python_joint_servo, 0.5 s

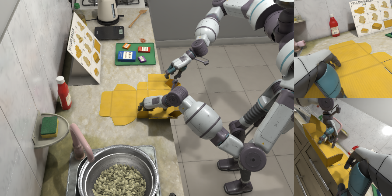R joints 48 69 -63 134 -2 -42 62, 564 -180 934, 45 10 -89, 77 45 44, 32, tips 23 22 136, 24 95 139, 9 54 93. L joints 48 31 -37 109 34 -71 49, 704 52 918, -2 -37 -93, -100 5 0, 86, tips 22 15 150, 22 -128 153, 9 -54 92. Torso joints 516. Base. Camera 842 1146 2112, -7 -70 -71, -100 9 1
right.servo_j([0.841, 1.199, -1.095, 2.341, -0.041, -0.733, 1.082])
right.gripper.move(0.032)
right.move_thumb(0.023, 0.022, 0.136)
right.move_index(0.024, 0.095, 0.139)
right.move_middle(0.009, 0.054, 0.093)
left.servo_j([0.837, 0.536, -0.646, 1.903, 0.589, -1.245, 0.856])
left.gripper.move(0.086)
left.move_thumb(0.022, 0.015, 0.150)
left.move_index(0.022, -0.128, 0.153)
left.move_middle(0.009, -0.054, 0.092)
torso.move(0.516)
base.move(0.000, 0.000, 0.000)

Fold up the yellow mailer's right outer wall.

right.servo_j([0.827, 1.198, -1.091, 2.299, -0.030, -0.654, 1.099])
right.move_thumb(0.024, 0.022, 0.137)
left.servo_j([0.823, 0.531, -0.653, 1.893, 0.568, -1.225, 0.859])
left.gripper.move(0.071)
left.move_thumb(0.019, 0.008, 0.151)
left.move_index(0.021, -0.112, 0.156)
left.move_middle(0.009, -0.054, 0.093)
torso.move(0.515)
